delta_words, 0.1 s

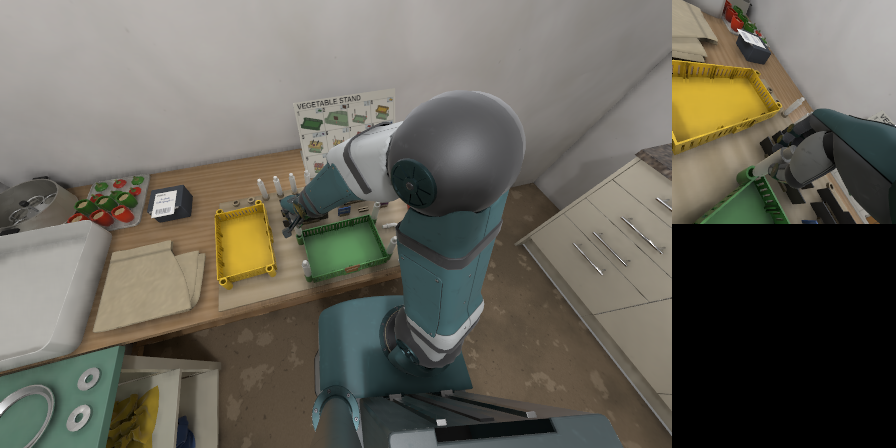R -129 619 401, 0 100 0, -63 0 78, 14, tips 15 31 124, 24 60 126, 6 60 125. Base. Head -4 58. Camera 766, 0 84 54, 100 0 0

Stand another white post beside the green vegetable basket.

R right 0 tipaway 0 close 14t501513496i499493498m500494497 B500500500
